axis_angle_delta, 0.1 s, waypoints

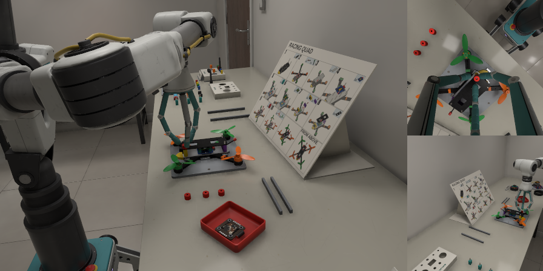R 471 -114 69, 0 0 -100, -21 98 0, 23, tips 0 -18 200, 16 9 200, -15 10 200. Base. Camera 468 -860 428, 7 90 -42, 99 -11 -8

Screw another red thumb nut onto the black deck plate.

position: 2.1 -5.0 1.5; rotation: 0.01 0.00 1.00 34.2; gripper: 2.2; thumb: 0.0 0.0 0.0; index: 0.0 0.0 0.0; middle: 0.0 0.0 0.0
base: 0.0 0.0 0.0
